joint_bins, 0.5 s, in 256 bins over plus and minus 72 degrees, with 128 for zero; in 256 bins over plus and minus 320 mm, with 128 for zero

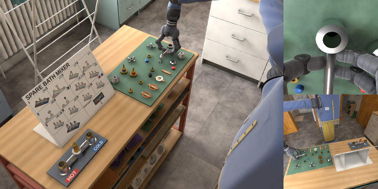R joints 110 68 -125 90 -68 19 -67, 719 -596 27, 0 23 -97, -100 1 0, 13, tips 0 -19 157, 15 16 159, -15 16 159. Torso joints 691. Base. Camera 175 694 1192, 33 -58 -74, -88 -48 -1

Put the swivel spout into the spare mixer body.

133 123 132 140 123 129 135 0 128 129 128 128 127 128 128 127 128 127 128 128 128
